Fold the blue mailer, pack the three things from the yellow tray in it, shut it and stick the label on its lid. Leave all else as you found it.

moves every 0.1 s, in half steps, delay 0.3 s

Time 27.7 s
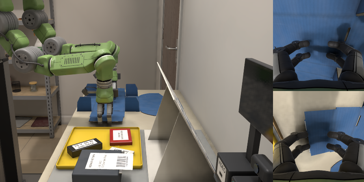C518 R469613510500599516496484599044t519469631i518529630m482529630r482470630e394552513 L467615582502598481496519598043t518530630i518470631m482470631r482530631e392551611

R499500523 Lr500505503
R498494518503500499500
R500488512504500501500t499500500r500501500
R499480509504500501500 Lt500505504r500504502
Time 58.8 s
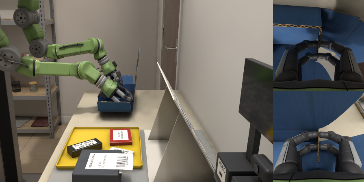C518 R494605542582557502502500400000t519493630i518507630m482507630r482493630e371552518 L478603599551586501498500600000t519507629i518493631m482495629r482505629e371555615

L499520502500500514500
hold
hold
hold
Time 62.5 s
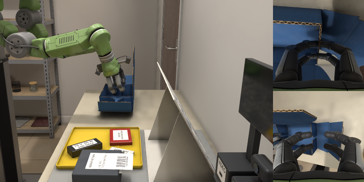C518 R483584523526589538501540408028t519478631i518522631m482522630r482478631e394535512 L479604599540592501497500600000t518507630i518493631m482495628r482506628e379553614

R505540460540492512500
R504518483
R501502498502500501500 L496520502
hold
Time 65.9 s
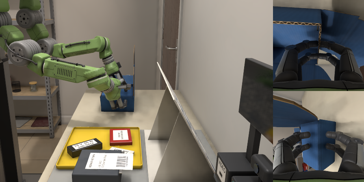C518 R485598542536554576501582442036t519474630i518526630m482527630r482468631e391545512 L479604599540592501497500600000t518507630i518493631m482495628r482506628e379553614

R508510510459510490500r500506499
R508510510459510490500r500505499
R506514509458510487500
R507518507457510486500
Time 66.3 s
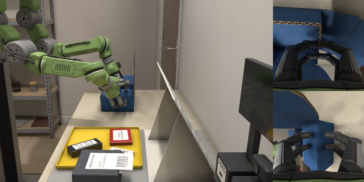C518 R486599543541564565501571430028t519477630i518521629m482524629r482470630e387545514 L479604599540592501497500600000t518507630i518493631m482495628r482506628e379553614

R507520507455510485500
R508518505456508483500
R508518503460506484500t500502500i500498500m500497500r500504499
R506518502463504483500t500503500r500504499
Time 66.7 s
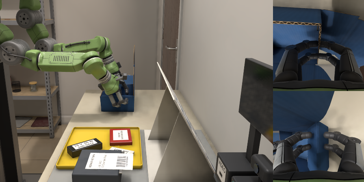C518 R487602543552576539501545411026t519478630i518520629m482522628r482472630e379545517 L479604599540592501497500600000t518507630i518493631m482495628r482506628e379553614

R506516502464504481500t500503499i500497499m500496499r500505498
R506516502464504481500t500504499i500496499m500495499r500506499
R507512500467502488500t500504499i500495499m500495499r500507499
R505510496470500495500t500504499i500494499m500494499r500507499
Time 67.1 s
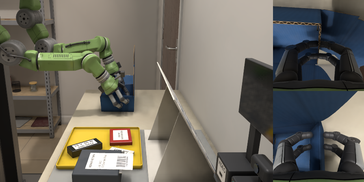C518 R489606543564576512501514401022t519480629i518518628m482519628r482474629e375546519 L479604599540592501497500600000t518507630i518493631m482495628r482506628e379553614

R502506497479500498500t500504499i500494498m500494498r500508498
R502506497493500500500i500493497m500495498r500508498
R502504497506500502500t500502499i500493497m500495498r500509498
R502502497516500501500t500502499i500492497m500494498
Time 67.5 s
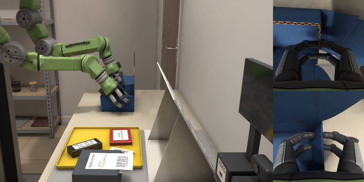C518 R490607543569573497501495400015t519484628i518516628m482515628r482477628e376547519 L479604599540592501497500600000t518507630i518493631m482495628r482506628e379553614

R502500497519500500500r500510497
R502500497519500500500t500503499i500493497m500494498r500510496
R501500498522500500500t500504498m500493497r500510495
R501500498522500500500t500505497i500494497m500492496r500510495
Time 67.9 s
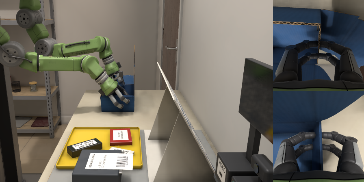C518 R490607543568573502501502400012t519486628i518513628m482514627r482478629e375547519 L479604599540592501497500600000t518507630i518493631m482495628r482506628e379553614

R503500499520500499500t500506496m500490495
R503500499519500500500t499507495i500494496r500509495
R503500499512502500500t499508495m500488495
R502500501506502499500t500509494i500494497m500487494r500509495
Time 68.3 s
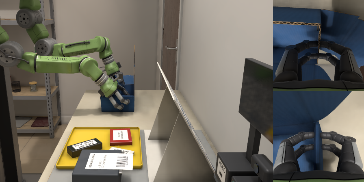C518 R490607542568572513501517401010t519484629i518511627m482515627r482481628e374547518 L479604599540592501497500600000t518507630i518493631m482495628r482506628e379553614

R502500501t500510494m500486494
Rt500511493i500494497m500486493r500510495
hold
Rt500512492i500493496m500484492r500511495
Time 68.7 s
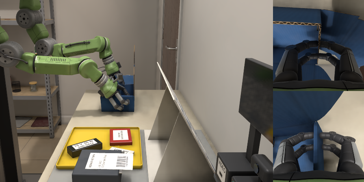C518 R490607542568571518502523403010t519484629i518510626m482516627r482482628e373547518 L479604599540592501497500600000t518507630i518493631m482495628r482506628e379553614

hold
Rt501513491i500491495m500483491r500511494
hold
R502502501500500500500t501513490i500490495m500481490r500512493
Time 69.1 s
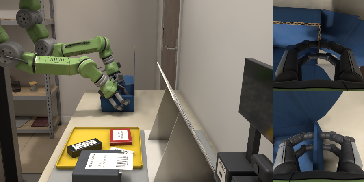C518 R490607542568571518501523403009t518484629i518510626m482516627r482483628e373547518 L479604599540592501497500600000t518507630i518493631m482495628r482506628e379553614

R502512501490502501500
R502522501480502501500
R501530503475502502500
R501538503473502501500t498513492m500484492
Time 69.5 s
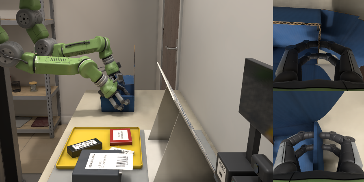C518 R490607542568571517502521402009t520484629i518510626m482515627r482483627e373547518 L479604599540592501497500600000t518507630i518493631m482495628r482506628e379553614

R498546503472502503500t498510495i500487493m500486493r500512494
R496552502472500503500t499509497i500488493m500488495r500510496
R495542504482500502500t500505499i500489494m500490496r500506498
Rt500503500i500491496m500494499r500503500
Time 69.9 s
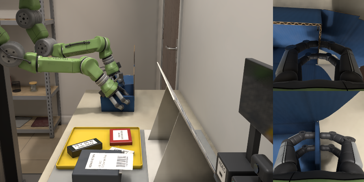C518 R491609542569572502501502400007t519488626i518510626m482511624r482487624e375547519 L479604599540592501497500600000t518507630i518493631m482495628r482506628e380553614

R496540502t500499501i500495498m500498500r500499501
Rt500497502i500498500m500501502r500495503
Rt500495503i500501502m500503503r500493504
Rt500494503i500502502m500505503r500492504
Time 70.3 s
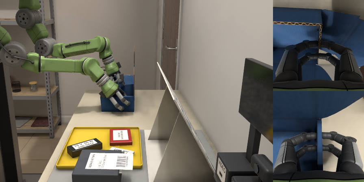C518 R490611542568573496502493400006t518490626i518512626m482510625r482488625e378548520 L479604599540592501497500600000t518507630i518493631m482495628r482506628e380553614

Rt500496503i500504504m500505505r500499504
R498528499m500505504
R499534497i500503503m500502502
R499542494
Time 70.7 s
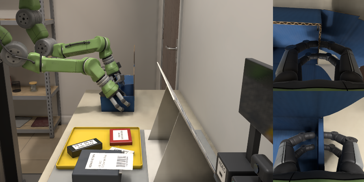C518 R490612542566575497503493400014t518484629i518515629m482514628r482481629e378548520 L479604599540592501497500600000t518507630i518493631m482495628r482506628e380553614

R497550493494504491500i500500501m500499499
R495554489493502493500
Ri500496499
Ri500495498m500496499r500497507
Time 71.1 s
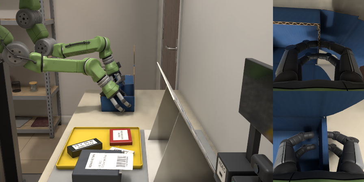C518 R491613544567574495501492400021t518483630i518521632m482519631r482485626e380548521 L479604600540592501497501600000t518507630i518493631m482495628r482506628e380553614

R491550485i500494498r500496509
R491548485t500502500i500496498m500498499r500496508
R491544485498498499500t500504500i500497498m500499499r500499506
R491536485501498498500t500504500
R491530485501498498500t500504500m500499500
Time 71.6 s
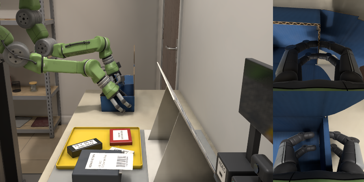C518 R491613544568573494500492400021t518483630i518521632m482519631r482486625e380548521 L479604599540592501497501600000t518507630i518493631m482495628r482506628e380553614

R493522486504498498500t500503500i500498498r500500505
R493512486507496497500i500498499m500499500
R494502487509494497500t500502500i500498499r500500504
R495500489509494497500t500502500i500498499r500501503
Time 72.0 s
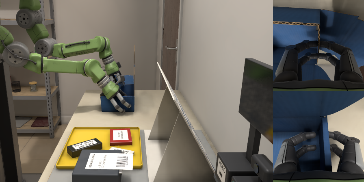C518 R491613544567574495499494400017t518487630i518521632m482520631r482486626e379548521 L479604599540592501497501600000t518507630i518493631m482495628r482506628e380553614

Rt500502500r500503502
Rt500502500i500499499r500504501
Rt500502500r500505500
Rt500502500r500505500
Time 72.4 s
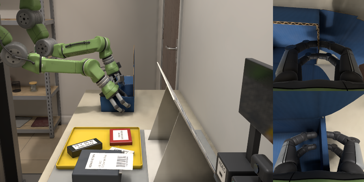C518 R490612543568574498498498400014t518490630i518520631m482520632r482487630e377548520 L479604599540592501497501600000t518507630i518493631m482495628r482506628e379553614

Rt500502500r500505500
Rt500502500r500504500
Rt500502500
Rt500499499i500496498m500496498r500503498
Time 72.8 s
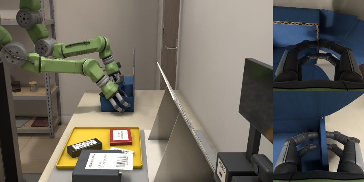C518 R490612543568573498498499400011t518493630i518520631m482520631r482492631e377548520 L479604599540592501497501600000t518507630i518493631m482495628r482506628e379553614

Rt500504496i500488494m500487493r500510493
Rt500509492i500480488m500479487r500517486 Lt500488492i500519487m500516490r500483490
Rt500512490i500476484m500475483r500521482 Lt500496497i500507496m500506497r500494497
Rt500510492i500477485m500476484 Lt500501500i500500501m500501500r500499500
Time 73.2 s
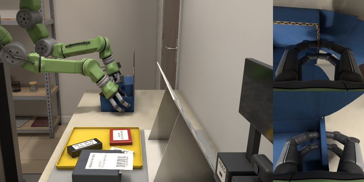C518 R490612543568573498498499400009t518494630i518519631m482520631r482496630e377548520 L479604599540592501497501600000t518507630i518493631m482495628r482506628e379553614

Rt500510493m500476485 Lt500502500i500499500m500499500r500501500
Lt500502500i500498500m500499501r500502501
Lt500502500i500498499m500498501r500503501
Lt500506501i500493500m500494503r500507503
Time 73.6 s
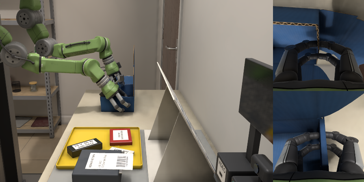C518 R491612543568573498498499400004t518497627i518517630m482518630r482497629e377548520 L479604599540592501497501600000t518508630i518492631m482494627r482506627e379553614

Lt500511501i500488500m500485505r500516505
Lt500511500i500488500m500480506r500521505
Lm500477508r500514503
Lt500503500m500478508r500504500
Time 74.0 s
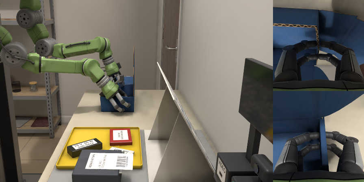C518 R491612543568573498498499400004t518497628i518517630m482518630r482497629e377548520 L479605599539592501497500600008t518512631i518488631m482493625r482508626e379553614

Lt500501500m500482508
Lm500485508
Lm500489509
Lm500492509r500499500
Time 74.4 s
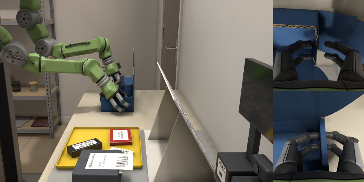C518 R491612542568573498498499400004t518497628i518517630m482518630r482497629e377548520 L479605599540592501497501600028t518522631i518478631m482477626r482524631e379553614

Lm500495509
L496512502503498507500m500497508
L498480503502498518500m500499508
L498446506500494529500m500500507
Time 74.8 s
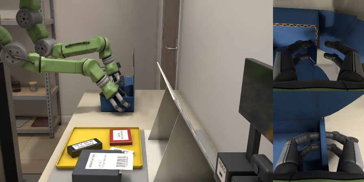C518 R491612542568573498498499400004t518497628i518517630m482518630r482497629e377548520 L479604599540592500498501600028t518522631i518478631m482470629r482522630e379553614

L506432509484466525500m500505501
L507450512469436518500m500509495
L507466514462418511500m500508494
L510472518458412506500
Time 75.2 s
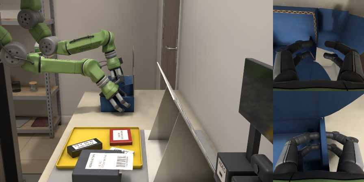C518 R491612542568573499500499400004t518497627i518517630m482518630r482497629e377548519 L479595600527596498486506599028t518522631i518478631m482470637r482522630e387549613

L510476521457410508500
L510476521457408508500m500501499
L509480523456408505500
L509482527457408508500
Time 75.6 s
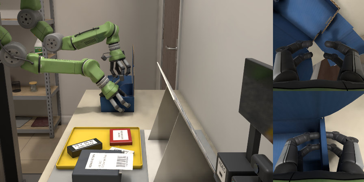C518 R491612542568573500500500400004t518497627i518517630m482518630r482497629e376548519 L480589603526596486436527572028t518522631i518478631m482477631r482522630e390547615

L506484538460412524500
L507488548460418539500e543478521
L507492555460422546500
L504498560458422549500
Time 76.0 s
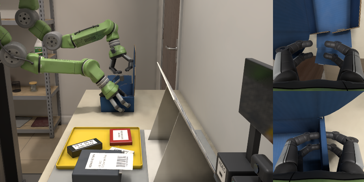C518 R491612542568573500500500400004t518497627i518517630m482518630r482497629e376548519 L483585608532591475406534503028t518522631i518478631m482478631r482522630e388545618

L501500560458422549500
L499500559461422549500
L500504555460422550500
L500512550459424552500
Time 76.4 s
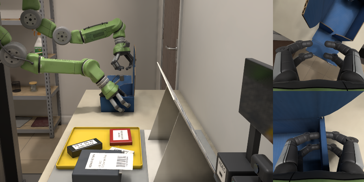C518 R490612542568573500501500400004t518497627i518517630m482518630r482497629e376548519 L484584620518590461418493443028t518522631i518478631m482478631r482522630e398538624

Rt501509494m500476484 L500528543454434559500
L501540534453446557500
L500526519470468535500
L497508505490488512500
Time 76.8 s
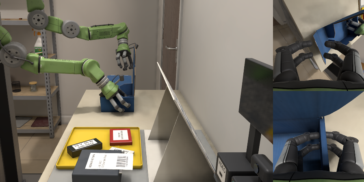C518 R490612542568573500501500400004t518497627i518517630m482518630r482497629e376548519 L484586632512581442472447420028t518522631i518478631m482478631r482522630e406530634

hold
hold
hold
hold
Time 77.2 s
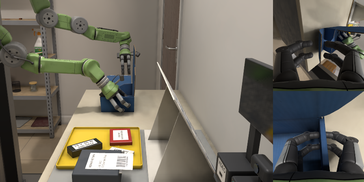C518 R491612543568573500501499400005t519497628i518517630m482518630r482497629e376548519 L484590635508570429502428430028t518522631i518478631m482478631r482522630e415525643

hold
hold
hold
hold
